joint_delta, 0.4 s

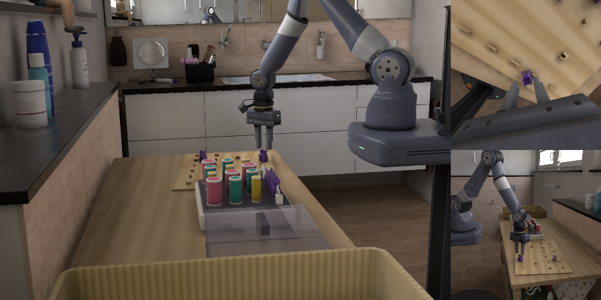R joints 34 49 98 0 32 -78, 401 -231 846, 0 0 -100, 70 -72 0, 32. Torso joints 555. Base. Camera 703 1532 1256, -9 -97 -23, -99 10 -3

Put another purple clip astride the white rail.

R501516496500489495500 B500500500
